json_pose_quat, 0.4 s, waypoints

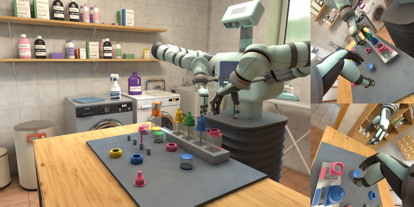R 351 86 1077, 0 0 -100, 60 80 0, 33, tips 13 17 104, 18 62 105, 3 64 105. L 401 248 1105, 0 0 -100, -9 100 0, 60, tips 13 -3 105, 18 -75 106, 3 -76 106. Base. Camera 979 761 1284, -50 -84 -19, -86 51 0
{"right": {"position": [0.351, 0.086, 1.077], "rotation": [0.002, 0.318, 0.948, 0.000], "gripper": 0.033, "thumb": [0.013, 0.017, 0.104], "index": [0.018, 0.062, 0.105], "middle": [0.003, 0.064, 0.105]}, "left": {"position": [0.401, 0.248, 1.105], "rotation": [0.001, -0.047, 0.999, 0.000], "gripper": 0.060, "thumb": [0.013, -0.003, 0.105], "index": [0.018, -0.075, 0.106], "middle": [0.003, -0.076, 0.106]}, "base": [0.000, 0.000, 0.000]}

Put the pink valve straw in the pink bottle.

{"right": {"position": [0.445, -0.021, 1.058], "rotation": [0.000, 0.156, 0.988, 0.000], "gripper": 0.034, "thumb": [0.013, 0.016, 0.104], "middle": [0.004, 0.062, 0.105]}, "left": {"position": [0.401, 0.247, 1.105], "middle": [0.004, -0.075, 0.106]}}
